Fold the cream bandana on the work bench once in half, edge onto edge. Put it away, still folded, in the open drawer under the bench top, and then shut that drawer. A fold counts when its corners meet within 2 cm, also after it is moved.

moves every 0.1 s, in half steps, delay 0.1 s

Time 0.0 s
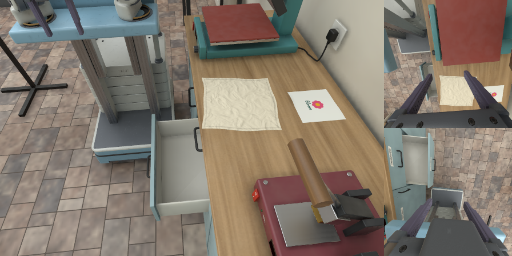C552 R406590408500600500400500492080e359500458 L522589462500600500600500509080e454500473

hold
L493514479
L482538444500504500500
L472562414500506500500
R500500500 L465576395500506500500
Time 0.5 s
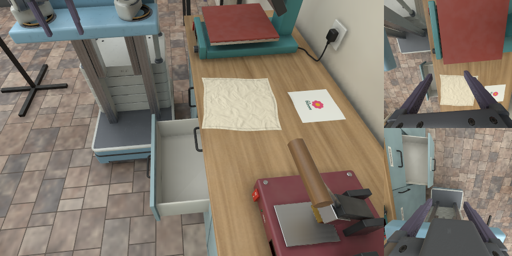C552 R406590408500600500400500492080e359500458 L521593456500600500600500508080e455500472

L465580389500506500500
L470582385500506500500
L480584382498508501500
L495584382498508501500
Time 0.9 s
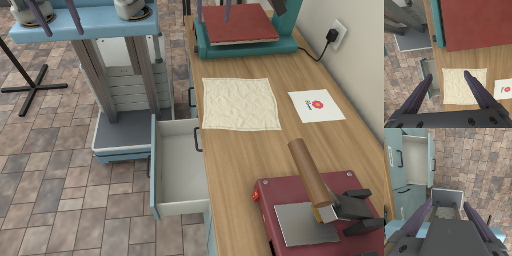C552 R406590408500600500400500492080e359500458 L516605439500600501600500505080e461501466

L513586383498508501500
L531584386497506499496
L546582391497506499500
L561580395497506499500
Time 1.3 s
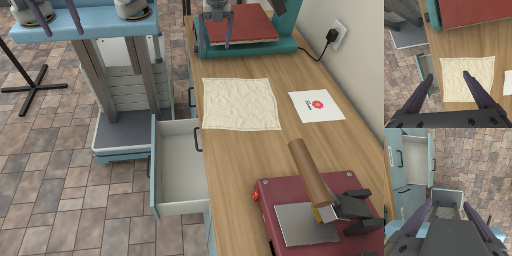C552 R406590408500600500400500492080e359500458 L519618422500600500600500501076e473507454

L572578399500506500500
L580576402500506500496
L583576405500506500500
L584574407499508498500
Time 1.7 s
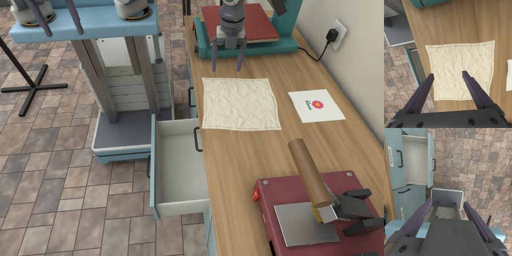C552 R406590408500600500400500492080e359500458 L530630407499600501600501498072e486519441

L570560424
L547540452
hold
hold
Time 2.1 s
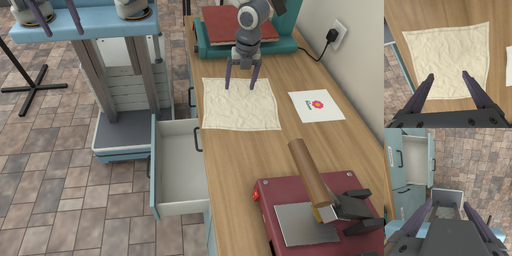C552 R406590408500600500400500492080e359500458 L539637397500600501600500495072e493530434

hold
hold
L500502500
L502524504
L504548505498498501500
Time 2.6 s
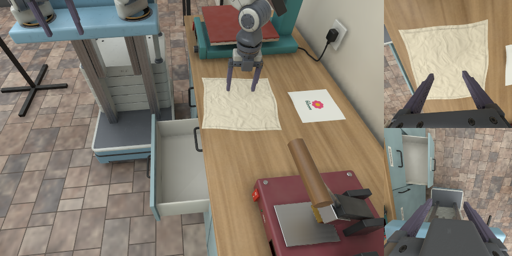C552 R406590408500600500400500492080e359500458 L540638397500600500600500495072e494530434

L506568508
L508572508500496500500
L505562507
L503548503
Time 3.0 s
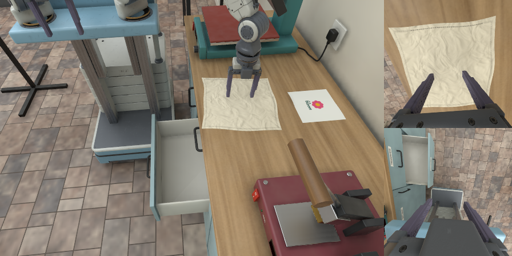C552 R406590408500600500400500492080e359500458 L540648398500600500600500497072e497536432

L501530502
hold
hold
hold
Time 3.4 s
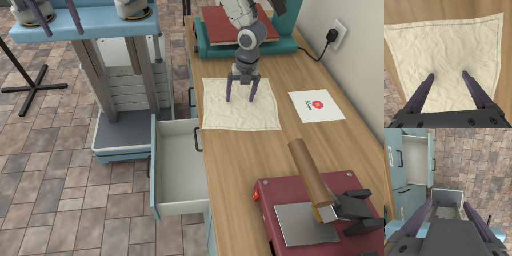C552 R406590408500600500400500492080e359500458 L541652398500600500600500497072e499538431

hold
L500506500
L500508500
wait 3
L500508500500500500490
L503508501500500500490
L503508501500500500490
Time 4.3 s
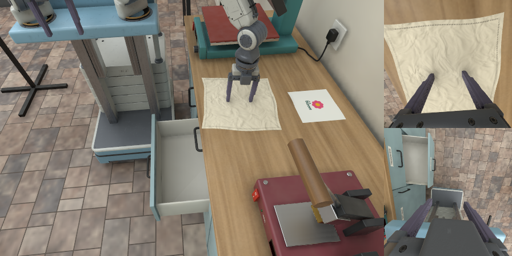C552 R406590408500600500400500492080e359500458 L541652398500600500600500497062e499538431

L503508501500500500490
L504508500500500500490
L504508500500500500490
L504508500
L504508500500500500490
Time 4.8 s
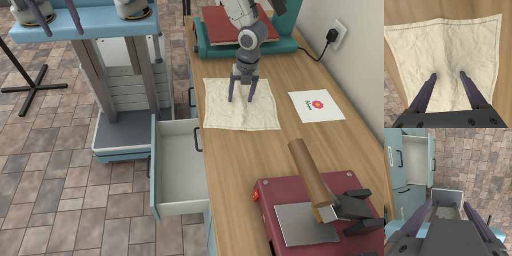C552 R406590408500600500400500492080e359500458 L541652398500600500600500497052e499538431

L504508500500500500490
L504508500500500500490
L504506500500500500490
L503506501500500500490
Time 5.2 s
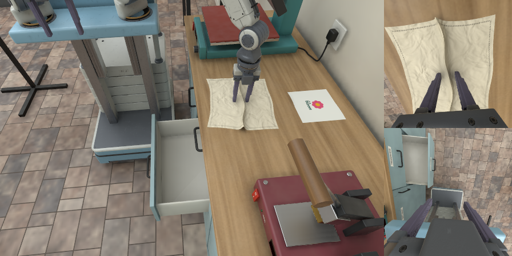C552 R406590408500600500400500492080e359500458 L542652398500600500600500497033e499539431

L503506501500500500490
L501506502500500500490
L501506502500500500490
L500506500500500500493
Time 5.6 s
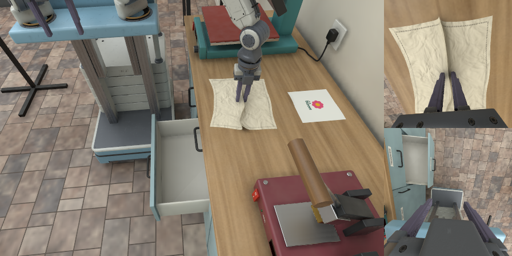C552 R406590408500600500400500492080e359500458 L542652398500600500600500497014e500539431

L500506500500500500493
hold
hold
L498506501500500500495
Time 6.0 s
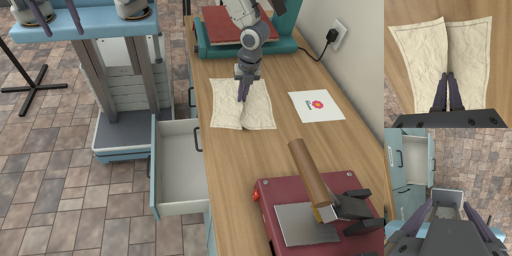C552 R406590408500600500400500492080e359500458 L543652398500600500600500497004e500539431

hold
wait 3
L500500500
L515466500
L530424500
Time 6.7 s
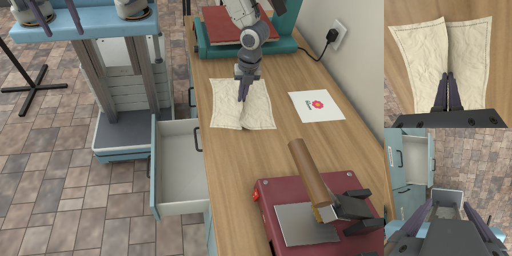C552 R406590408500600500400500492080e359500458 L543652398500600500600500497002e500538432

L543386499500500496500
L539370499500500491500
L504380500500500485500
L463398501500500480500
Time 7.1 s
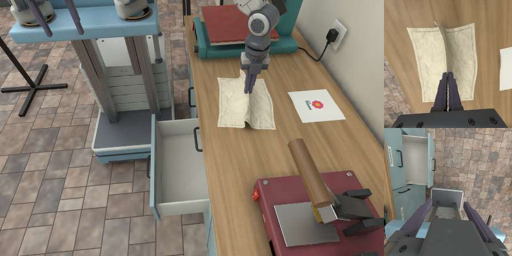C552 R406590408500600500400500492080e359500458 L548636398502600500600498497002e496531435

L418430503500500474500
L388460503501500471500
L372500505499500472500
L365532504499500477500
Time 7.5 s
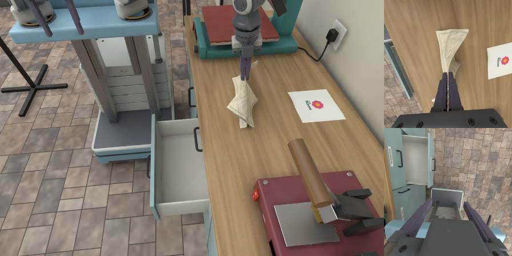C552 R406590408500600500400500492080e359500458 L537626398516599500599484497002e481518439

L369562504498500481500
L375578504498500486500
L388586503500500489500
L399586502499500492500
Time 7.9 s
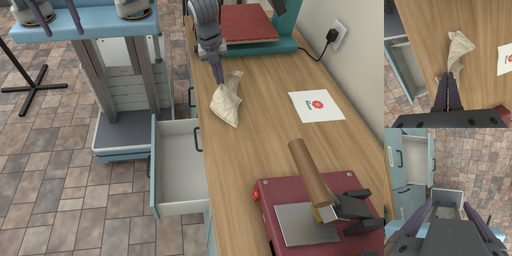C552 R406590408500600500400500492080e359500458 L518634399527596499596473497002e473515435

L412586503
L425580502
L447560503
hold
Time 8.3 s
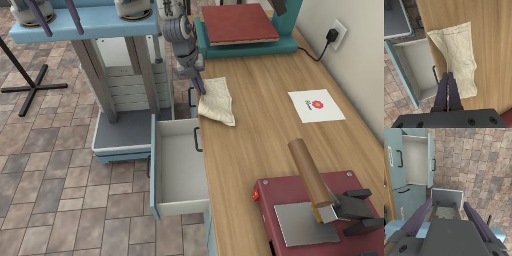C552 R406590408500600500400500492080e359500458 L505647399529596499595471497002e470520426

hold
L496504500
hold
hold
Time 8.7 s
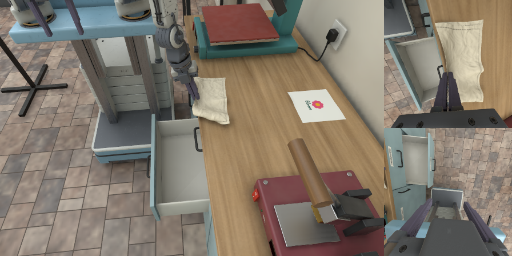C552 R406590408500600500400500492080e359500458 L502650400529596499596471497002e470521425

L496494500500500500527
L492482501501500502540
L494458507501498506540
L498436512500496511515
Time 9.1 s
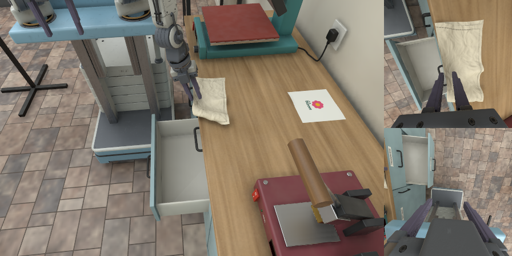C552 R406590408500600500400500492080e359500458 L501649400529596499596471497044e469519427

L505440515497482512500
L508456518494468511500
L513476520493456509500
L517488523493450509503
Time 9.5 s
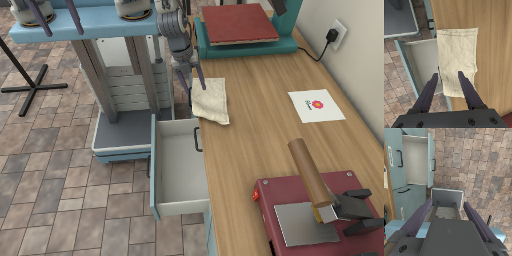C552 R406590408500600500400500492080e359500458 L502640402523597500597477507050e468514434

L520492526495448509500
L522496530494446507500
L523498529494446507500
L524498531492446508503
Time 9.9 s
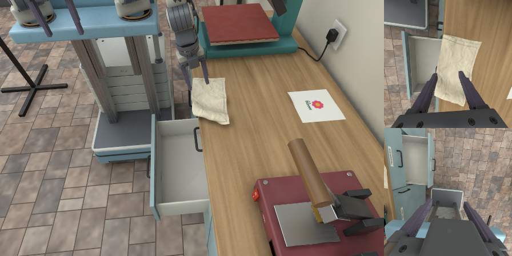C552 R406590408500600500400500492080e359500458 L505639406519598503592481534053e471514436

L524498531492446508500
L524498531492448508500
L524498531494448507500
L523498529494448507503
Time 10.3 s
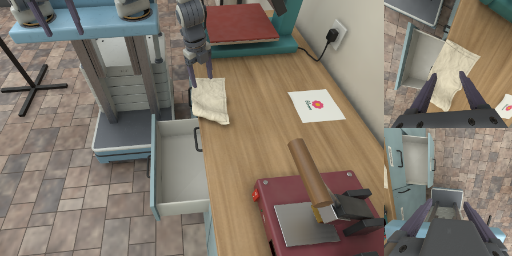C552 R406590408500600500400500492080e359500458 L508639411514599503580487559056e474514439

L523498529494446507500
L522498530494446507500
L524498531492446508500
L524498531492446508504
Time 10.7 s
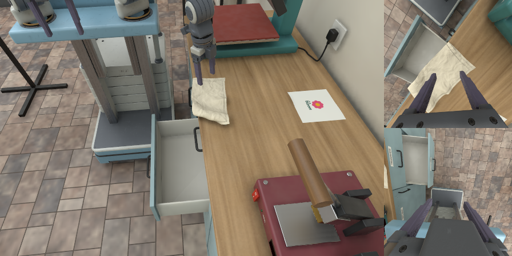C552 R406590408500600500400500492080e359500458 L512639415509600504561492579059e478514442

L523498529492448508500
L523498529494448507500
L523496529494448507500
L523496529494446507503
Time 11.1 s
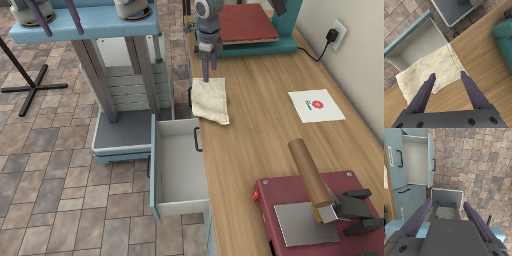C552 R406590408500600500400500492080e359500458 L516638420504600502537497593063e481514445

L523496529494446507500
L523498527494448507500
L518498521495462504500
hold
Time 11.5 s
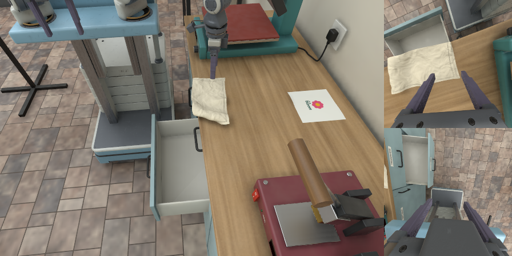C552 R406590408500600500400500492080e359500458 L519638424501600499510501600066e484514448

hold
hold
L500500500
hold
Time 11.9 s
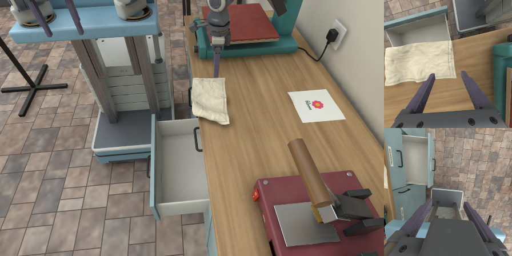C552 R406590408500600500400500492080e359500458 L520638425500600498503502600066e484514449

L499504498500500500503
L497526497500496500500
L493550494500494500503
L492568492500492500500
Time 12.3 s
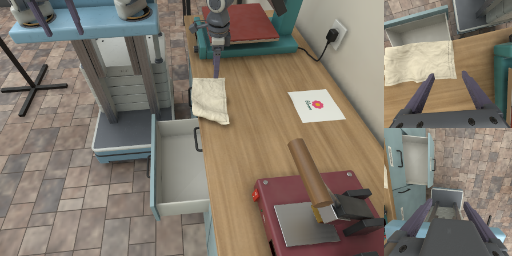C552 R406590408500600500400500492080e359500458 L520641424500600498502502600072e485516448

L492572491500492500500
L493562494
L496550495500496500500
L497532499
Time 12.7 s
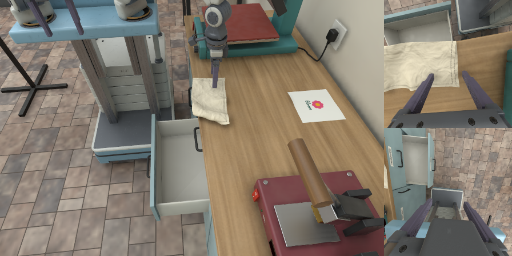C552 R406590408500600500400500492080e359500458 L519651423500600498498502600072e491522443

hold
hold
hold
hold
L499506498500500500486
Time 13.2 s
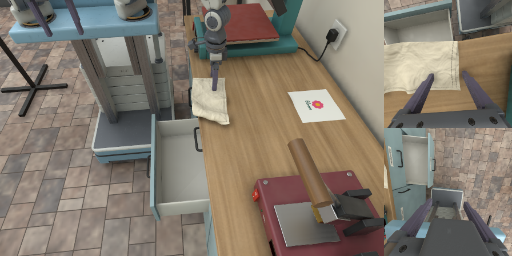C552 R406590408500600500400500492080e359500458 L519652423500600498498502600072e491522442

L500506496500500500471
hold
L498506496501500502490
L498506496501500502490
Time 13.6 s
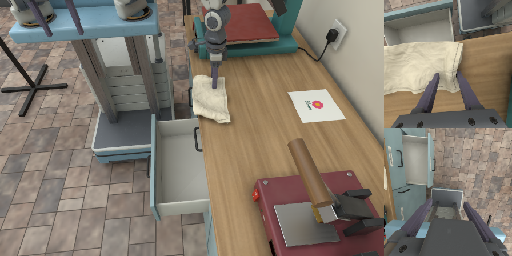C552 R406590408500600500400500492080e359500458 L519652422501600497498503600034e491522442

L498506496503500501490
L498506494503500501490
L498506494503500501490
L498508494501500502490
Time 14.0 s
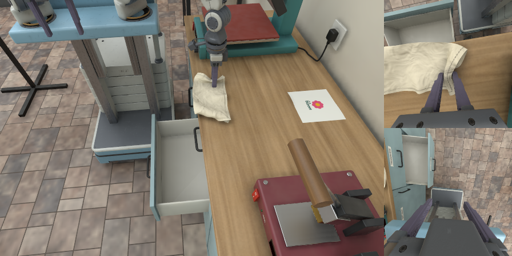C552 R406590408500600500400500492080e359500458 L519652421501600498498502600016e491523442

L498508494501500502492
L498508496501500502492
L498508496500500500493
L499508498500500500493
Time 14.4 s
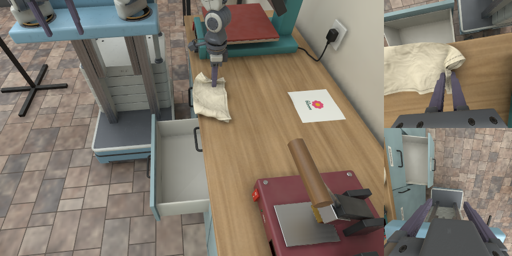C552 R406590408500600500400500492080e359500458 L519652421500600498498502600012e491523441

L499508498500500500494
hold
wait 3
L500478489
L500448476
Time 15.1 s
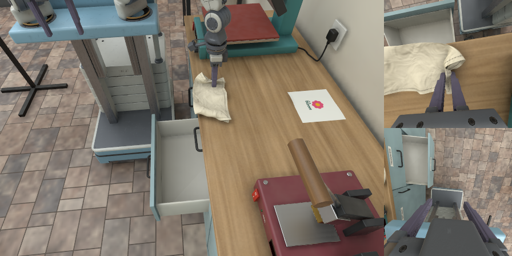C552 R406590408500600500400500492080e359500458 L519652421501600498497502600012e491523441

L500418465501502502495
L500406465500502500495
L501426473
L500456485500500500500
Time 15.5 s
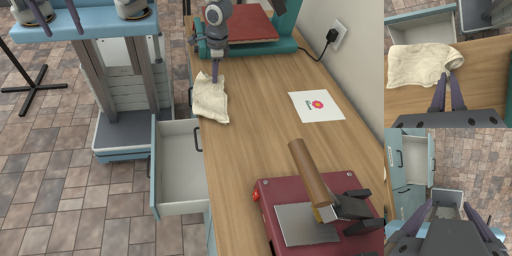C552 R406590408500600500400500492080e359500458 L519641416500600498498502600009e484517443

hold
hold
hold
hold
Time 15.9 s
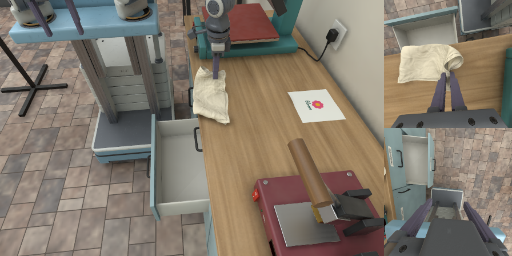C552 R406590408500600500400500492080e359500458 L519637415500600498498502600009e483516444

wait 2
L500466489
L499430477500498500500
L495402454
L488392438503496501500
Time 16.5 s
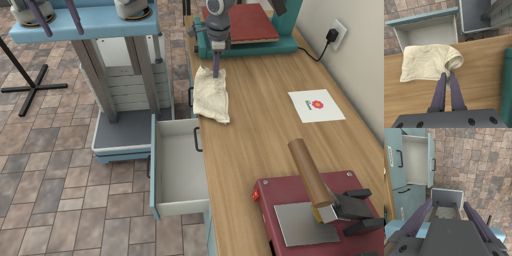C552 R406590408500600500400500492080e359500458 L519632413500600498498502600009e479513445

L484392418
L479392407
L477394397500496500500
L475396393
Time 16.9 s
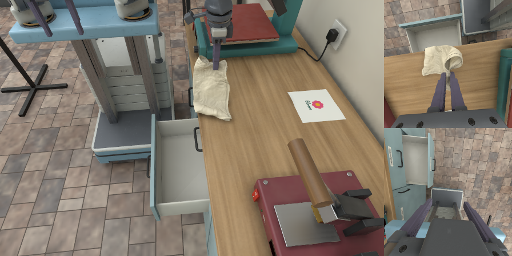C552 R406590408500600500400500492080e359500458 L517615401500600499496501600009e473511444

L471400388500496500500
L465408384500496500500
L455424380
L442440377500496500500
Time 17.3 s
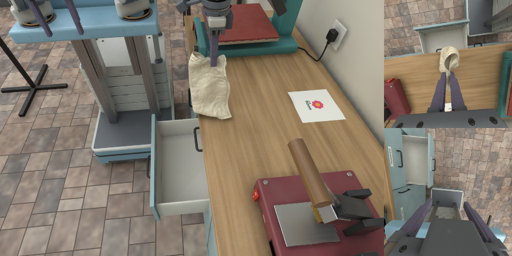C552 R406590408500600500400500492080e359500458 L512600384500600500494500600009e470512438

L430462373
L421482373
L415498373
L412508377500498500500
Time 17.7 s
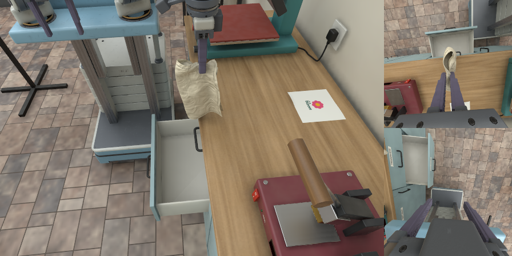C552 R406590408500600500400500492080e359500458 L502594365500600500493500600009e468518427

L410514378
L414516382
L436512412498498501500
hold
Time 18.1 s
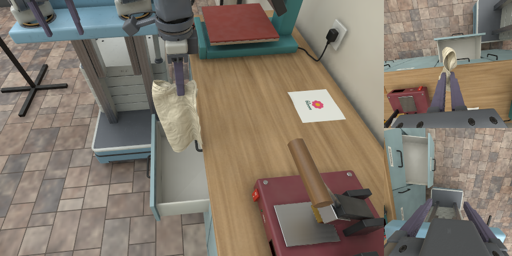C552 R406590408500600500400500492080e359500458 L489596346501600500492500600009e464529414

L484502479
hold
hold
hold
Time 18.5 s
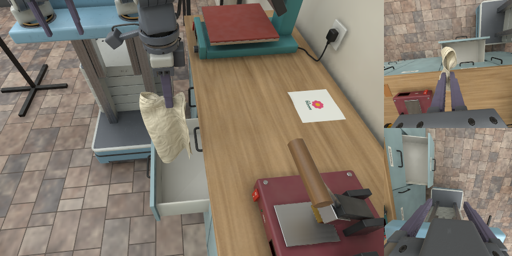C552 R406590408500600500400500492080e359500458 L486597342500600500491500600009e463531412

hold
hold
hold
hold
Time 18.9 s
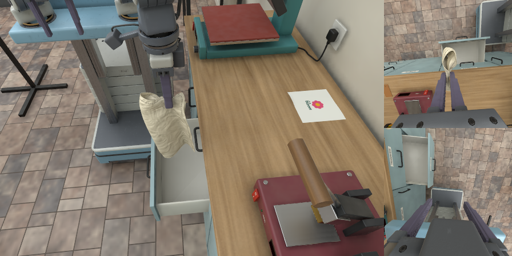C552 R406590408500600500400500492080e359500458 L486597342500600500491500600009e463531412

hold
hold
hold
hold
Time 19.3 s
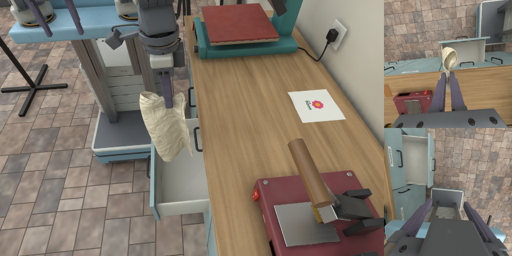C552 R406590408500600500400500492080e359500458 L486597342500600500491500600009e463531412

hold
hold
hold
hold
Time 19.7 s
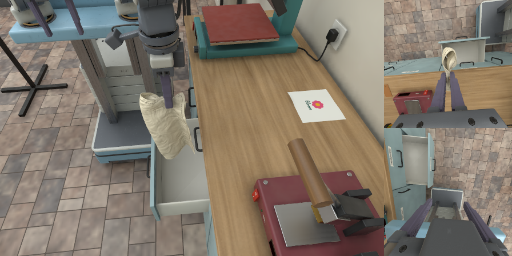C552 R406590408500600500400500492080e359500458 L486597342500600500491500600009e463531412

hold
hold
hold
hold
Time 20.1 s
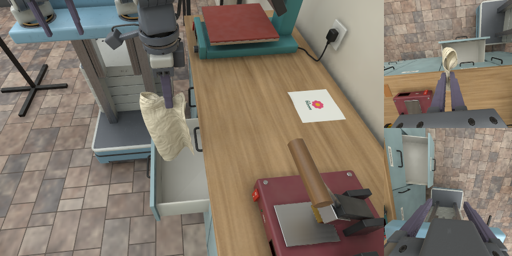C552 R406590408500600500400500492080e359500458 L486597342500600500491500600009e463531412

hold
hold
hold
hold
